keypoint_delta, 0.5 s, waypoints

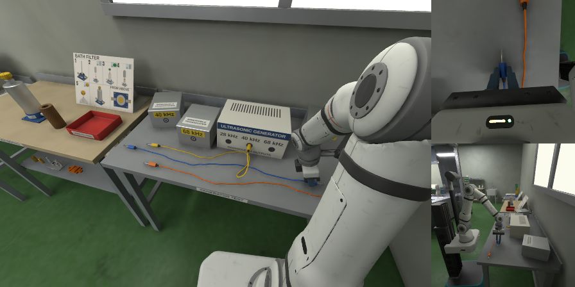R 366 557 378, 38 92 -8, -23 1 -97, 15. Base. Camera 576, 0 69 73, 100 0 0

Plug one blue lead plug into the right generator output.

R470460491488500524512500552 B499500500
